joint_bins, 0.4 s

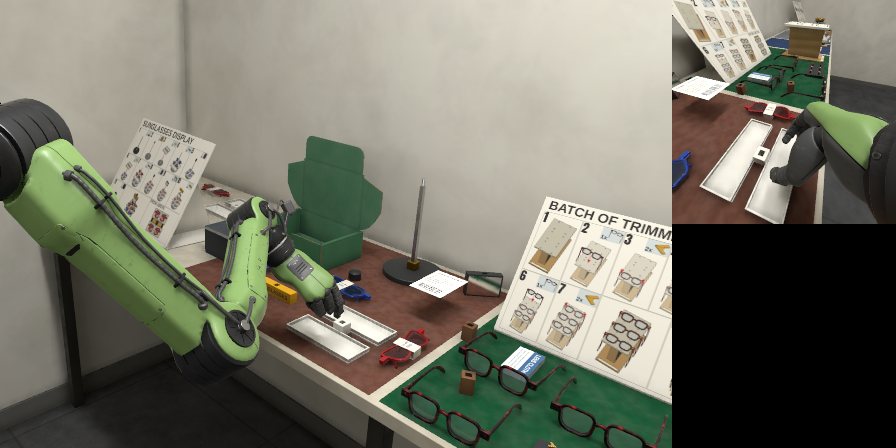R joints 5 41 110 -110 128, 443 -482 72, 45 -17 -88, -49 -87 -8, 27, tips 15 18 124, 15 76 125, 6 43 74, -10 40 66. Torso joints 676. Base. Camera -481 -644 578, 93 15 -34, 19 -98 7

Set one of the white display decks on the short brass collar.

132 126 119 131 124 73 128 128 128 128 128 128 128 128 128 128 128 128 128 128 128 128
